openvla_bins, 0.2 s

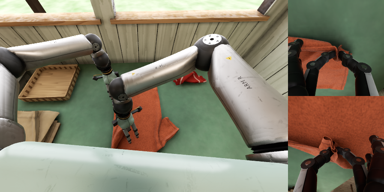R -102 167 602, -9 60 79, 62 66 -42, 0, tips 0 -12 146, 23 78 145, 0 5 148, -23 77 145. L -186 -57 735, 10 53 84, -9 -84 53, 1, tips 0 12 146, 23 -77 145, 0 -6 147, -23 -88 141. Base. Head 5 57. Camera 652, 0 -54 -84

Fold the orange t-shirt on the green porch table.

137 128 128 128 129 131 0 128 128 128 128 128 128 128 128 128 128 128 128 135 128 129 128 116 135 1 128 128 128 128 128 128 128 128 128 128 130 128 128 128 128 128 128
